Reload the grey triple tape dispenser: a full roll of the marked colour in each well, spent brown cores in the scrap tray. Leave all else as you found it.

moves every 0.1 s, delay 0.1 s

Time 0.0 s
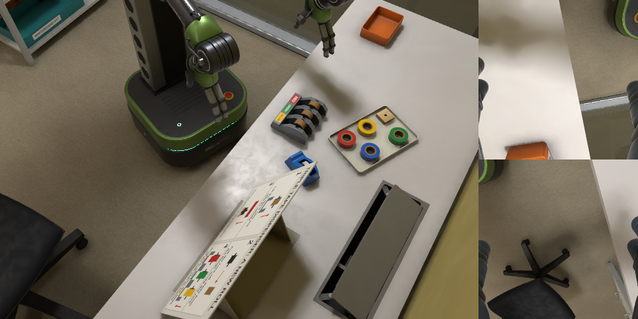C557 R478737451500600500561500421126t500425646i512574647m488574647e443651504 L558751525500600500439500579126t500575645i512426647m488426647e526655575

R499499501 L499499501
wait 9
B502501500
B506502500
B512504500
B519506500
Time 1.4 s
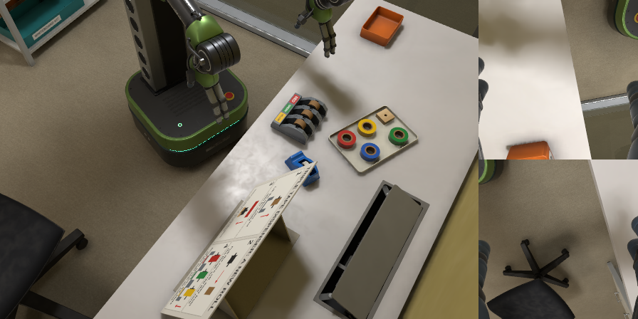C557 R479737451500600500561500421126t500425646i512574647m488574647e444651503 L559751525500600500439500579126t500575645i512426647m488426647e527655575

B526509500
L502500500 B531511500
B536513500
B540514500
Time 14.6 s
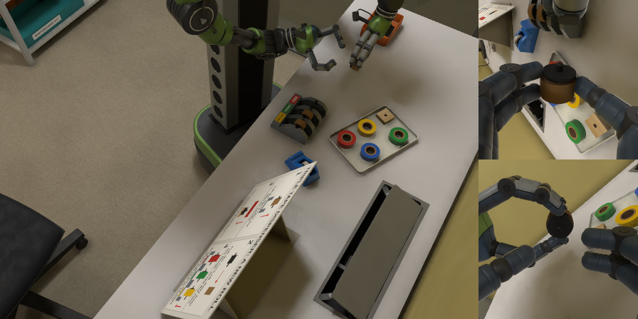C557 R577745499582503443453560435038t500472629i512527630m488527630e471692489 L587744493453560435533580550027t500522645i512478646m488478646e562691593

R521500483502499502500
R518501486
R515501489
R510501493
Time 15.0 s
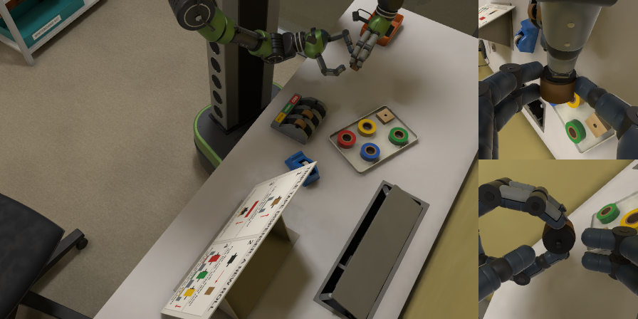C557 R582745494582505444452560436038t500472629i512527630m488527630e470693492 L587744493453560435533580550027t500522645i512478646m488478646e562691593

R505500496t500504500i500496500m500496500
Rt500512500i500488500m500488500
Rt500512500i500488500m500488500
Rt500512500i500488500m500488500
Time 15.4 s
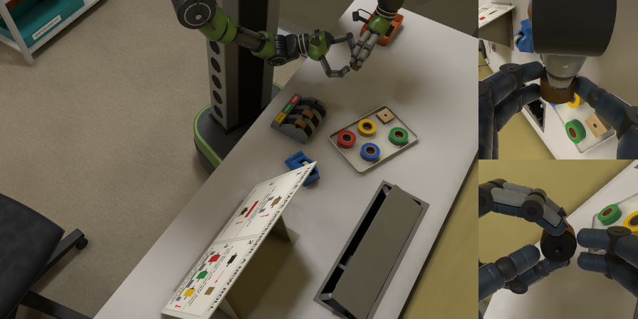C557 R584745493582505444452560436025t500479629i512521631m488521631e471693494 L587744493453560435533580550027t500522645i512478646m488478646e562691593

Rt500501499i500500499m500500499
Rt500503497i500498498m500498498
Ri500499498
Rt500505499i500497500m500496499
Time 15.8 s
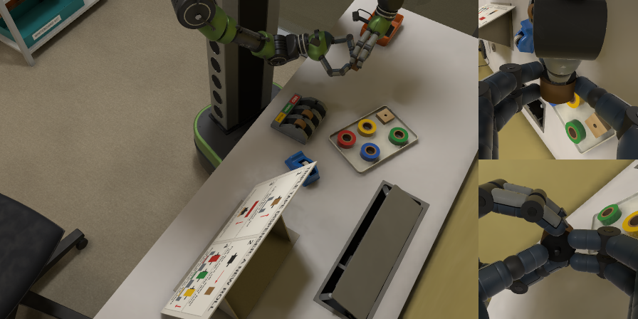C557 R584745493582505444452560436017t500483629i512516630m488517630e471693494 L587745493453560435533580550027t500522645i512478646m488478646e562691593

Rt500505499i500496500m500495499
Ri500496499
Rt500506497i500495498m500495498
R499500501t500507496m500495497
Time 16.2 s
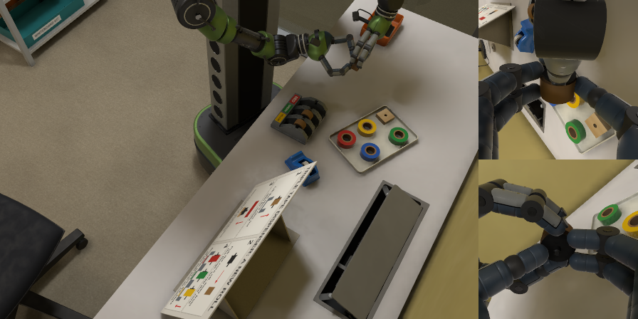C557 R584745493582505444452560436016t500483630i512516631m488516631e471693494 L587744493453560435533580550027t500522645i512479646m488478646e562691593

R497500503
R492499507t500508496i500495498m500494497
R486499510
R481498513
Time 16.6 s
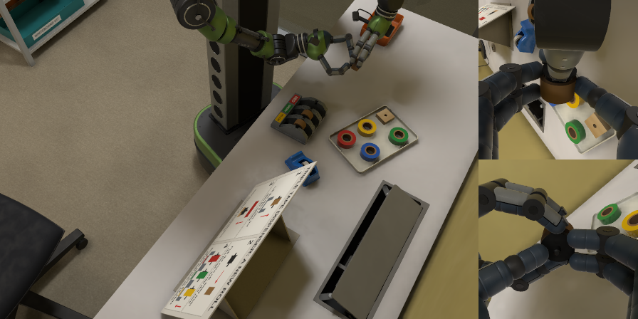C557 R583745494582505444452560436016t500483630i512516631m488516631e471693494 L587745493453560436533580550027t500522645i512479646m488478646e562691593

R479499512501501501500 L501501502
R484501500506506503500t500509495i500494497m500493497 L507505508503500497500
R491503484512511505500 L515511517507502494500
R499505467519518508500 L524515529513504490500
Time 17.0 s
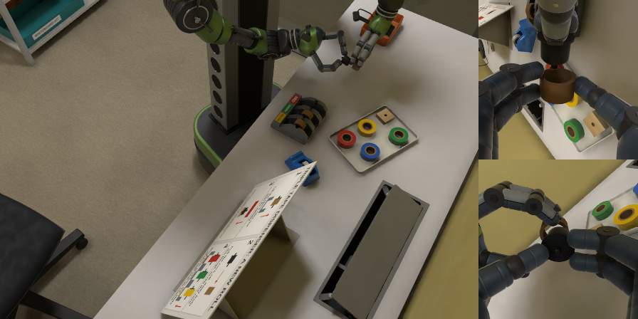C557 R577745496581508442450561439016t500483630i512516631m488516631e469692489 L588745494453561436534579551027t500522645i512479646m488478646e562690593

R503506455524524509500 L530516540517505489500
R506507449528528510500 L532515550521506489500m500508498
R507508447531531510500 L531514557525507490500t500490497i500507498m500509497
R507508448533532509500 L530511561527508493500t500489497i500509498m500510497
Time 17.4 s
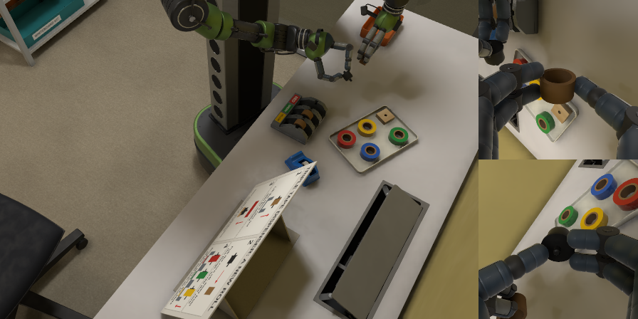C557 R578748482563532429432567470016t500483630i512516631m488516631e466691490 L597751506458576451545565561027t500522645i512479646m488478646e560691591

R507508451534533508500 L528509563528508495500t500488497m500511497
R507508454535532507500 L527508565528507497500
R507508458536532506500 L527507565528506499500i500504499m500514496
R507508461537531506500 L527507566527505500500t500489497i500501500m500516495
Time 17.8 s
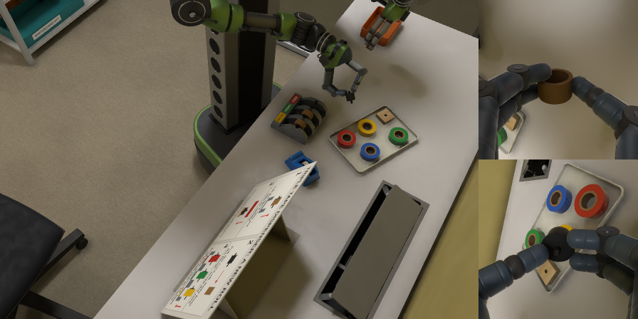C557 R580752465530566431424560525016t500483630i512516631m488516631e471693498 L607754529459589481554541574021t500519645i512486644m488477647e559691586

R507507464538529506500 L527506566526503501500
R506506467539527505500 L526506566525502500500
R505505470539525504500 L526506565524501499500
R502503473539523503500 L524507563523500498500
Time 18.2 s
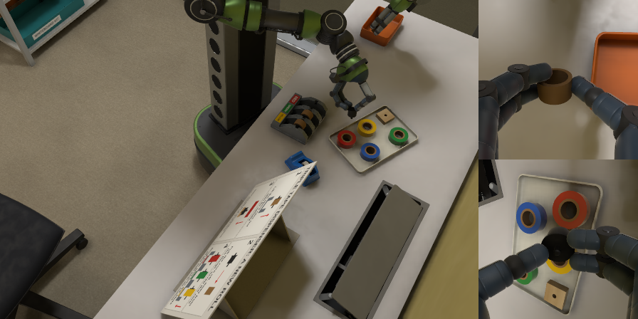C557 R581755456509588454433540563016t500483630i512516631m488516631e479694501 L614756547458591503555523580021t500519645i512486645m488477647e559692582

R500502476537520502500 L522508559521500497500
R497503480532516501500 L517511549517500497500
R495504485525513500500 L512513537513500497500
R495503490516508499500 L507511523i500499500m500517494
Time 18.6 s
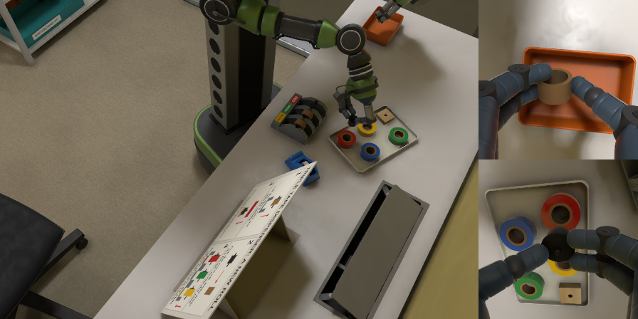C557 R581757449500599489448510585016t500483630i512516631m488516631e490695500 L621759564459589521555506583021t500519645i512486645m488477647e559693578

hold
Lt500494498i500496501m500514495
R499500500501501500500 L499501502
hold
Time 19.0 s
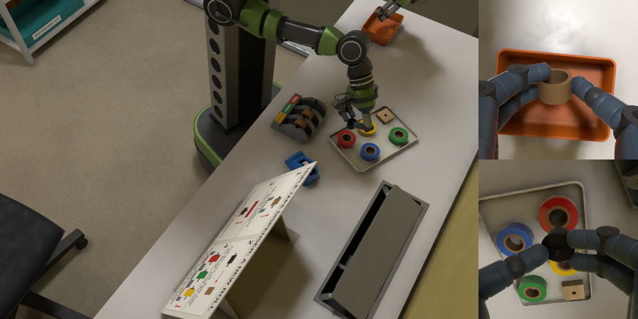C557 R580757447500600499453501588016t500483630i512516631m488516631e493695499 L622761568461588525555501583022t500519645i512485645m488477647e559693577

Lt500493498i500498501m500514496
R499502501t500511493i500493497m500492496 L500501501t500492498i500499501
R498517501497500497500m500491496 L503509502501500500500t500491497m500515495
R497533501495500494500t500512493 L506519503501501500500
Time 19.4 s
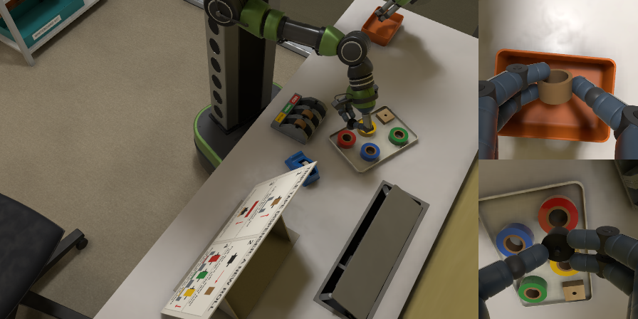C557 R580758447500600499453501588016t500483630i512516631m488516631e493695499 L622762569461588525555500583022t500520645i512484645m488477646e559693577

R497538501495500494500i500492497 L506527503
R498532501496500495500 L503530502t500491497
R499524501 L501526501
R499519500 L500519501t500493498i500499500m500512497
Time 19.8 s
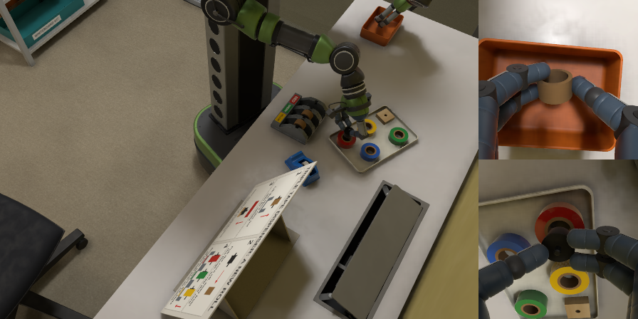C557 R580768447506600495454507588016t500483630i512516631m488516631e491695500 L624770569461588527556500583022t500520645i512484645m488477646e562693576

R500513496 L499511501t500498499i500499500m500504499
R501507491 Lt500501500m500499500
R502502487 L499502500t500502500i500498500m500498500
R503500486 Lt500503500i500496500m500497500
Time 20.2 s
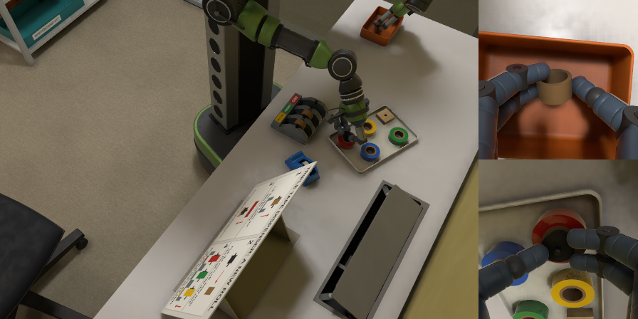C557 R580772446506600494454508588016t500483630i512516631m488516631e492695499 L624773569461588527556500583024t500521645i512484645m488475647e563694575

R502499489 Lt500504500i500495500m500496500
Lt500508500i500489501m500493500
Lm500496500
Lm500500499
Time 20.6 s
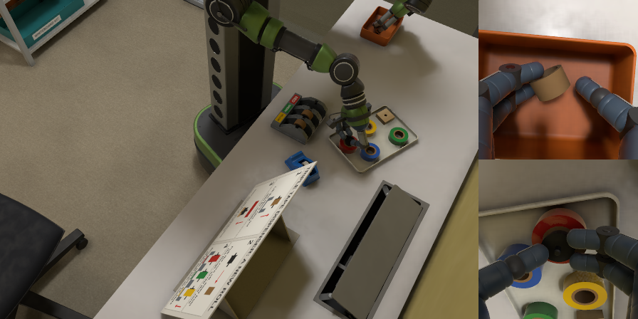C557 R581773443506600494454508588016t500483630i512516631m488516631e494695498 L624774569461588527556500583036t500527645i512476646m488470647e563694575

Lm500502500
Lt500501500
hold
hold
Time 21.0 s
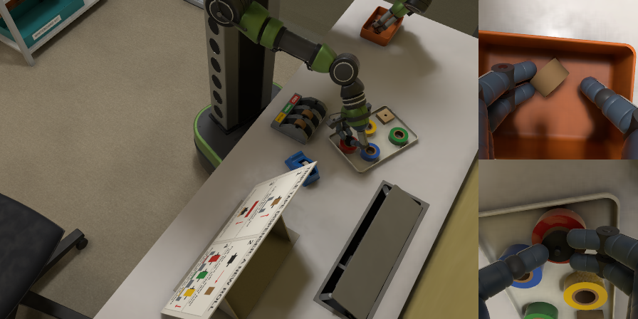C557 R581772442506600494454508588016t500483630i512516631m488516631e495695498 L624774569461588527556500583041t500530645i512472646m488471647e563694575

Li500499500
R499500499
hold
hold
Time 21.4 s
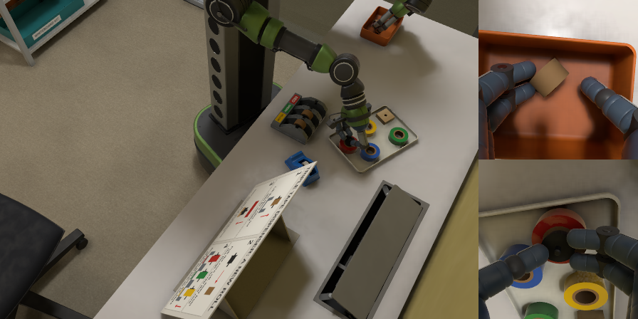C557 R581773442506600494454508588016t500483630i512516631m488516631e495695498 L624774569461588527556500583042t500530645i512471646m488471647e563694575

hold
Rt500509495i500494497m500493497
Rt500504498i500497499m500497499
R500499501t500499500i500501500m500501500
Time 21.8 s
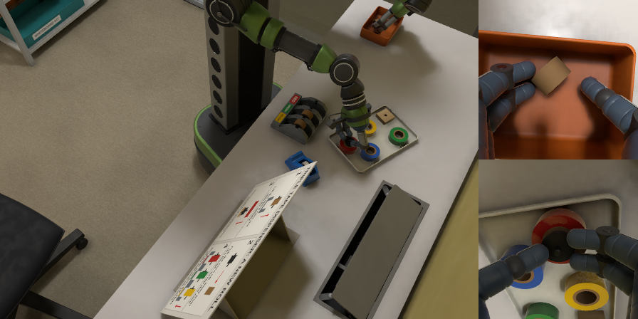C557 R581773442506600494454508588016t500483630i512516631m488516631e495695498 L624774569461588527556500583042t500530645i512471646m488471647e563694575

Rt500498500i500502500m500502500
Rt500496500i500504500m500504500
Rt500495500i500505500m500505500
Rt500488500i500513500m500512500
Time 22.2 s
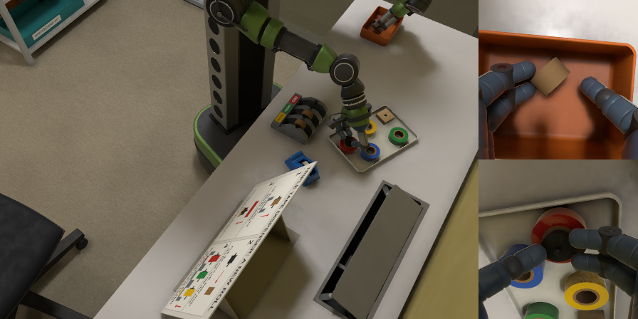C557 R581772442506600494454508588021t500481630i512518631m488519631e495695498 L624774569461588527556500583042t500530645i512471646m488471647e563694575

Rt500483505i500517505m500517505
Rm500514505
R499500500
L499499501
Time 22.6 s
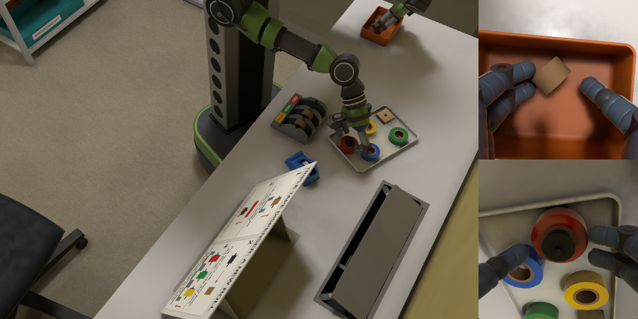C557 R581772442506600494454508588054t500464634i512535636m488535636e495695498 L624774569461588527556500583042t500530645i512471646m488471647e563694575

L499492501
L499483501
L499476500
L499472500t500504500i500496500m500497499
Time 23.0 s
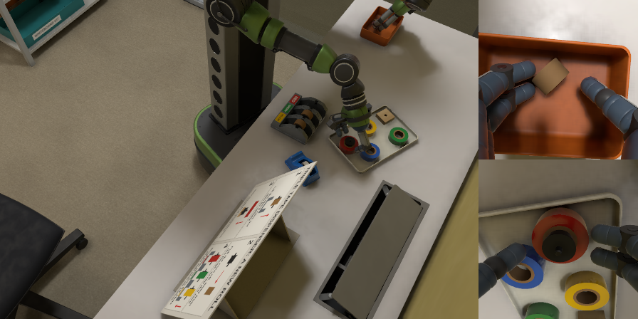C557 R581773442506600494454508588056t500463635i512535636m488536636e495695498 L624771569461588527556500583042t500530645i512471646m488471647e563694575

R499501501502500502500 L497473496499500501500t500510500i500490500m500490499
R500503501503500503500 L495476491497500503500m500490500
R500504500505500505500 L492479483493501505500
R500506500505500505500 L489482475490501507500
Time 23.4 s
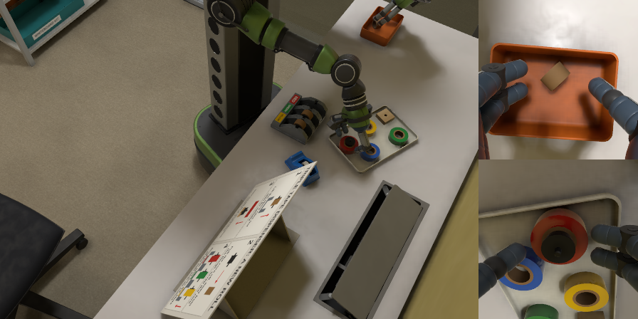C557 R581773442505600496454506588056t500463635i512535636m488536636e496695498 L623763568460588525556502583058t500538645i512463646m488463646e561693576

R500510500504500504500 L487484468487501508500
R500513501 L486486463485501508500
R499512501 L487487461484501508500
Rt500503496i500497496m500497496 L487488460483501507500
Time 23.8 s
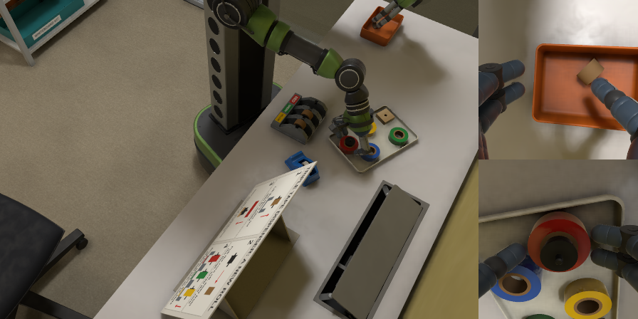C557 R581776442500600500454500589056t500463635i512535636m488536636e499695496 L620758558454587514557517581061t500540645i512462646m488461647e561693577

Rt500512495i500489495m500488495 L488489459483501507500
R500501500500500500500i500489495 L488489458482501507500
Rt500501500i500501500m500501500 L488488458482500507500
R500499500t500504499i500499500m500498500 L488488459482500507500
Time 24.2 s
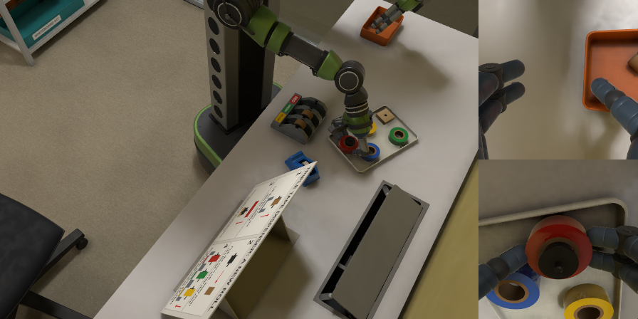C557 R581778442500600500454500589046t500467632i512531632m488531633e500695495 L616755544448585499556535575061t500540645i512462646m488461647e562693577

R499492501t500509497i500495499m500495499 L488487459483499506500
R499484501t500511496i500492498m500492498 L488487459483499506500
R499478501t500510496 L488486459483498506500
R499474500i500492497m500492497 L488486460483498507500
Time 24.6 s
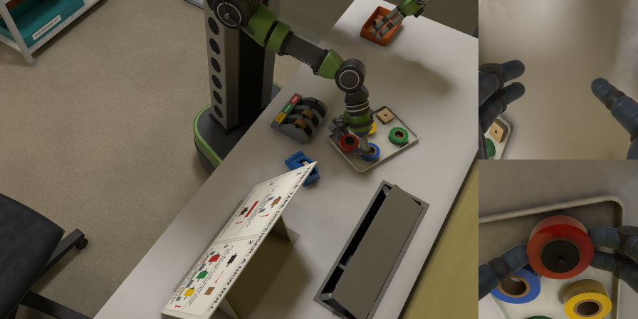C557 R581774442500600500454500589046t500469631i512532633m488532633e499695496 L612751529442579482552553567061t500540645i512462646m488461647e565694577

R495469499493498502500 L489485460483497507500
R491462498486495505500 L489484460483497507500
R487452493477491510500 L489483460483496507500
R485445488471489514500 L488483461484496508500
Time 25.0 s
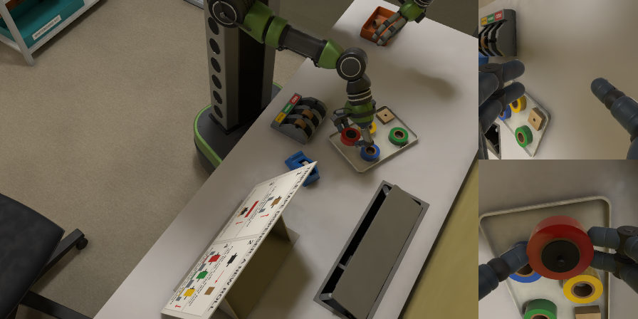C557 R580766441498600492451506587046t500469631i512531632m488532633e496695497 L609747518438572469547566559061t500540645i512462646m488461647e566694576

R482459488465486514500 L487483461484495508500
R480481492461483511500 L487483461485495509500
R481497502460477508500 L487483461485494510500
R485501511461472506500 L486482462486494511500
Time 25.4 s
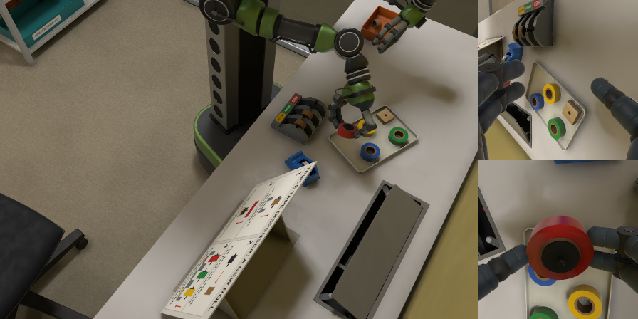C557 R574754437489589456437528573046t500469631i512531632m488532632e490695501 L606741505434560455538579549061t500540645i512462646m488461647e568694576

R490497522464467505500 L483483463486493513500
R495493530467464505500 L481485463487493514500
R499490537469461506500 L477490464489494515500
R501488543471460507500 L474495467491494516500
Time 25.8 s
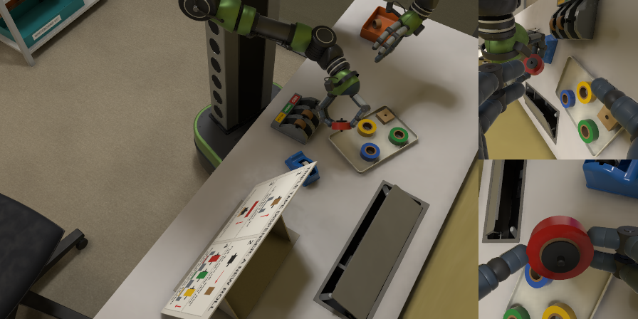C557 R572752444509562422415545527046t500469631i512531632m488532632e472693503 L600736491430541442522590538061t500540645i512462646m488461647e570695574

R500487549472460507500 L469503473494497516500
R499486553473460508500 L465510479497499515500
R497487555474461508500 L463516487500501513500
R496489554476463508500 L464518492501502510500
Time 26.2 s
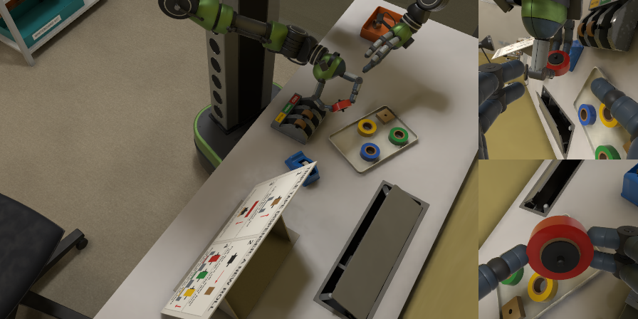C557 R572748457536543417410540482046t500469631i512531632m488532632e462691501 L591736484426528438508594533061t500540645i512462646m488461647e571695574

R494491548479469507500 L469517495502503506500
R494493540483475506500 L475513496
R495496527489483504500 L484508497501502502500
hold
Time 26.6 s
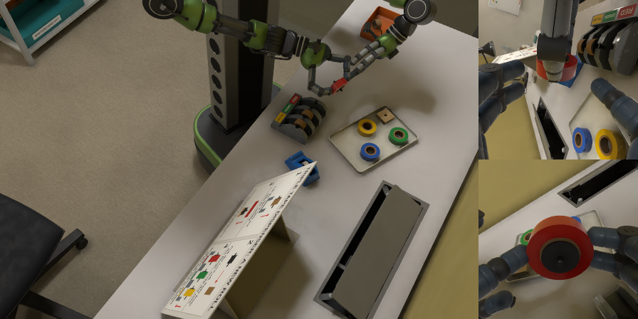C557 R571745472560528425420525445046t500469631i512531632m488532632e452687496 L581742482423523441502594535061t500540645i512462646m488461647e572695575

hold
R500499503
hold
hold
L487503492500499499500
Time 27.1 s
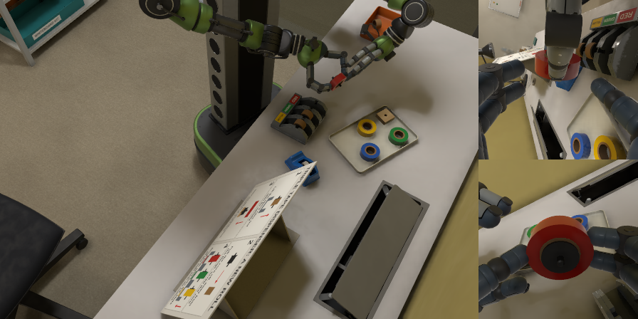C557 R571745474563527427422523441046t500469631i512531632m488532632e451686496 L580742482422523441501594535061t500540645i512462646m488461647e572695575

Rt500513495i500490497m500489497 L475506484500498498500
Rt500514494i500489497m500489496 L470508480
Ri500489496m500488496 L474507483
L484504489
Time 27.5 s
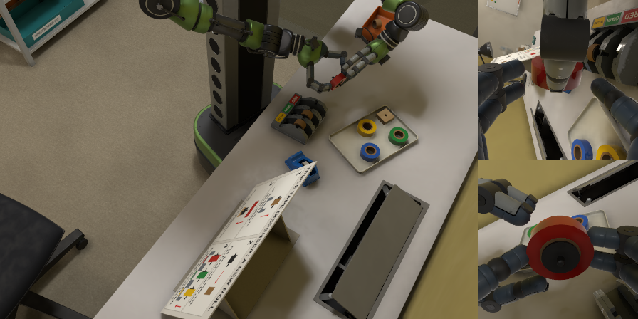C557 R571745474563527427422523441045t500469630i512531632m488532632e451686496 L574744477424524440502594535061t500540645i512462646m488461647e573695576

hold
hold
hold
hold
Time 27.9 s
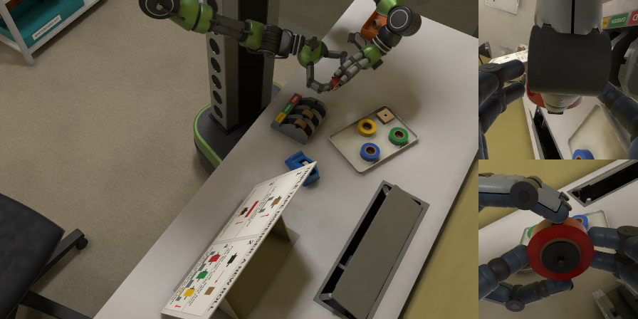C557 R571745474563527427422523441045t500469630i512531632m488531632e451686496 L571745475424524440502594535061t500540645i512462646m488461647e573695576

Lt500492500i500505500m500508500
Lt500490500m500510500
Lt500495500m500505500
Lt500495500i500505500m500501500
Lt500496499i500502500m500504499
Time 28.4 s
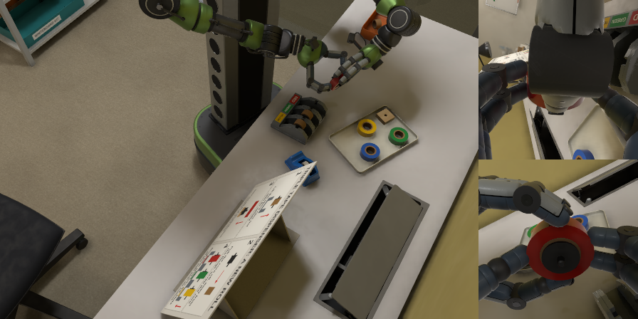C557 R571745474563527427422523441045t500469630i512531632m488531632e451686496 L571745475424524440502594535050t500533646i512466646m488466647e573695576

Lt500487497i500509499m500511498
Lt500479494i500515497m500518496
Lt500477493i500518496m500519495
Lt500477493i500519496m500520495
Lm500515496
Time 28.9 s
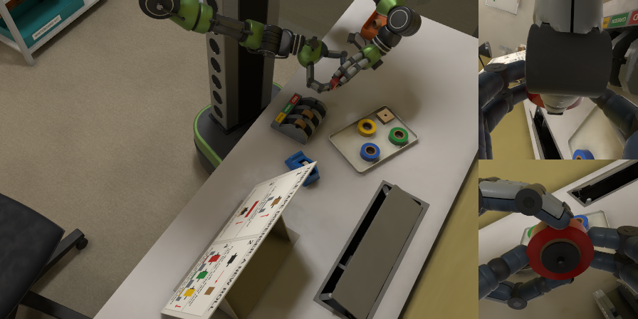C557 R571745474563527427422523441045t500469630i512531632m488531632e451686496 L571745475424524440502594535044t500530645i512466646m488471646e573695576

Rt500507498i500494499m500494498 Li500522495m500505499
Rt500500501i500499500m500499500 Lt500481494i500521495m500502500
Rt500498500i500501502m500501502 Lt500482495i500520496m500501501
Rt500498500i500503505m500503505 Lt500483495i500519496m500501500
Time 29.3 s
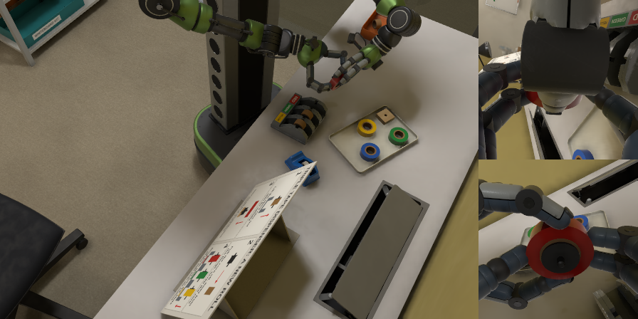C557 R571744474563527427422523441047t500468631i512532632m488532633e451686496 L571745475424524440502594535041t500529644i512466646m488478645e573695576

Rt500497502i500503506m500503506 L499499501i500518496m500501500
Ri500502505 Lt500485496
Rt500498502i500500501m500499499 Lm500501500
Rt500498503i500499498m500499498
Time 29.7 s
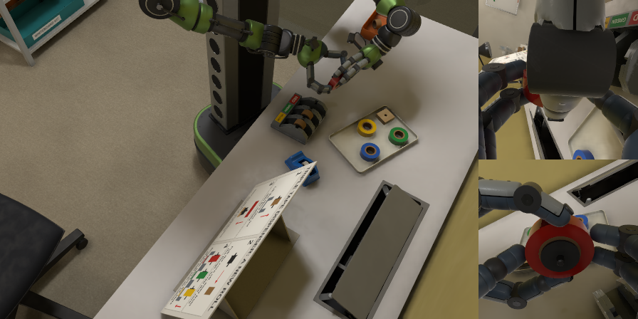C557 R571745474563527427422523441054t500464633i512535638m488535639e451686496 L571745475424524440502594535041t500528644i512465647m488476645e573695576

R496498505499499499500i500500498m500500498
R490496511499498498500
R487496513t500509495i500494494m500494494
R490496510t500512494i500489494m500490494
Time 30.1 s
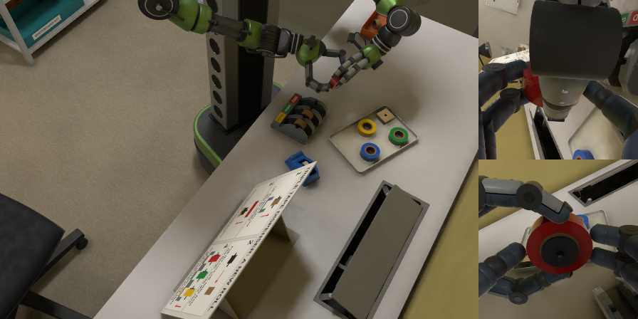C557 R569744476564526428423524440052t500464634i512534635m488533635e449685493 L571745475424524440502594535041t500528644i512465647m488476645e573695576

Rt500511495m500490495
Rt500508498i500503500m500491498
Rt500512500m500488500
R499500501t500509500i500503500m500491500
